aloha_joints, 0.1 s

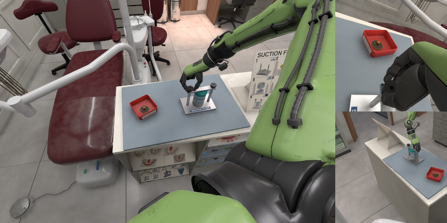R joints -47 124 90 35 91, 474 -378 154, -11 6 -99, 69 72 -3, 18, tips 15 31 124, 24 62 125, 6 66 125, -10 42 58. Torso joints 693. Base. Camera 113 -37 639, 50 -30 -81, -52 -86 0
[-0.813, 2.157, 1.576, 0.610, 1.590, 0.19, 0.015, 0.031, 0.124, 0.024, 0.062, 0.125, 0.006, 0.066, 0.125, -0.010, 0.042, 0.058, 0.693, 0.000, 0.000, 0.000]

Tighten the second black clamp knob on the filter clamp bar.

[-0.817, 2.158, 1.566, 0.618, 1.584, 0.03, 0.016, 0.037, 0.122, 0.023, 0.058, 0.124, 0.006, 0.061, 0.124, -0.010, 0.043, 0.057, 0.693, 0.000, 0.000, -0.001]
